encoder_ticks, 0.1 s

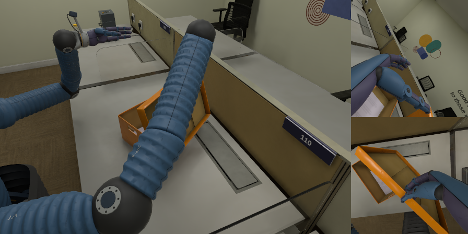R joints 117 25 -79 71 116 -101 105, 791 -11 450, -43 70 -56, 43 -39 -82, 0, tips 15 36 144, 23 51 142, 6 50 141, -10 49 137. L joints 73 46 -21 131 24 -95 143, 698 301 548, 88 -47 5, -47 -86 21, 116, tips 15 27 139, 23 -111 142, 6 -111 142, -11 -111 137. Torso joints 227. Camera 507 -721 877, 30 73 -61, 92 -39 -1
3376,2337,1153,2851,3369,900,3248,0,15,36,144,23,51,142,6,50,141,-10,49,137,2884,2570,1810,3539,2318,968,3675,116,15,27,139,23,-111,142,6,-111,142,-11,-111,137,227

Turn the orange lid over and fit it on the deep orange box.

3354,2321,1183,2801,3436,907,3250,0,17,54,142,21,40,137,6,47,140,-10,45,136,2882,2571,1810,3539,2317,969,3675,116,15,27,139,23,-111,142,6,-111,142,-11,-111,137,228
